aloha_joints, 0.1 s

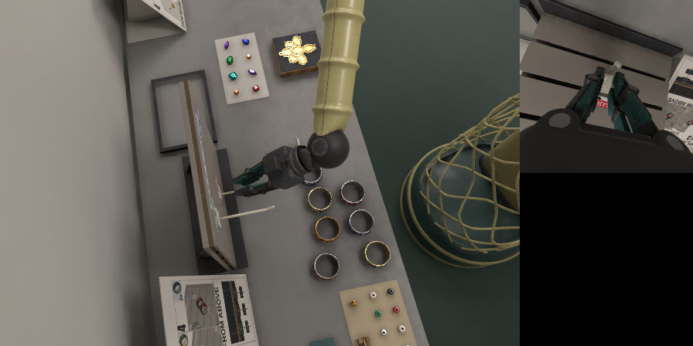R joints 94 38 63 97 30 61 -80, 940 -210 152, 78 -18 -60, 22 97 0, 17. Torso joints 780. Base. Camera 994 88 1063, -10 -32 -94, -91 41 -4
[1.639, 0.670, 1.104, 1.697, 0.522, 1.065, -1.393, 0.15, 0.780, 0.000, 0.000, 0.000]

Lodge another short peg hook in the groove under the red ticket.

[1.639, 0.670, 1.103, 1.697, 0.522, 1.066, -1.393, 0.30, 0.780, 0.000, 0.000, 0.000]
